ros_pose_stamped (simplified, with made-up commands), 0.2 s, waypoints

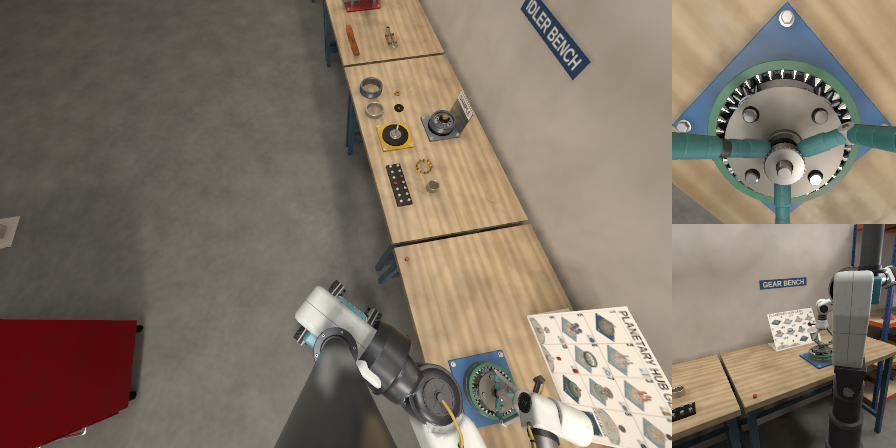R 176 -571 73, 0 0 -100, -44 -90 0, 28, tips 0 -19 167, 17 10 166, -19 10 167. Base. Camera 17 23 1123, 29 22 -93, 60 -80 0
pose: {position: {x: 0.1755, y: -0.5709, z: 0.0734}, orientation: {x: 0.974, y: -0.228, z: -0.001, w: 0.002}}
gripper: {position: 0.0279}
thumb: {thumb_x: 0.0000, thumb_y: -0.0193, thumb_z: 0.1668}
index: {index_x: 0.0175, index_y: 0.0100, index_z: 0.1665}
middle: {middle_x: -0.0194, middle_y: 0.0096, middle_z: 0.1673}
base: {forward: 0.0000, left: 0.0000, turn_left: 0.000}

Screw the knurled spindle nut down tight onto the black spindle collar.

pose: {position: {x: 0.1747, y: -0.5730, z: 0.0744}, orientation: {x: 0.850, y: -0.528, z: -0.002, w: 0.000}}
gripper: {position: 0.0264}
thumb: {thumb_x: 0.0000, thumb_y: -0.0203, thumb_z: 0.1669}
index: {index_x: 0.0184, index_y: 0.0102, index_z: 0.1665}
middle: {middle_x: -0.0196, middle_y: 0.0105, middle_z: 0.1674}
base: {forward: 0.0000, left: 0.0005, turn_left: 0.000}
